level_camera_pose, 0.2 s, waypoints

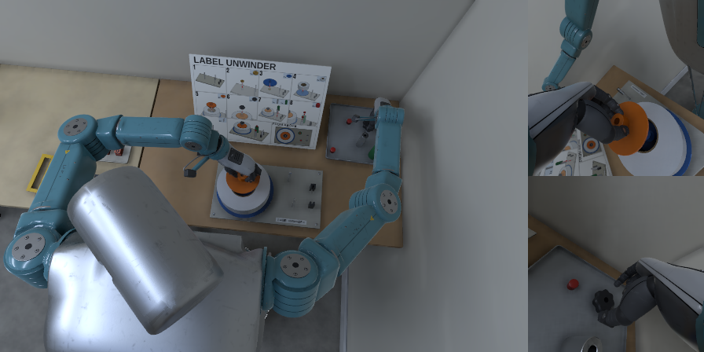R 378 1024 551, 0 100 -1, 36 1 93, 38, tips 15 11 124, 15 83 125, 6 44 74. L -58 902 305, 0 100 0, -97 0 23, 20, tips 15 -28 124, 22 -62 125, 4 -64 125. Base. Camera 1077, 0 95 32, 100 0 0
R595756388500600499536501593038t500500500i500500500m500500500 L486726326500600500403500523020t500500500i500500500m500500500 B500500500

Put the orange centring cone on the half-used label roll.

R595756388500600499536501593037m500500501 L485727326502600500403502523005t501481495i499512496m500508497
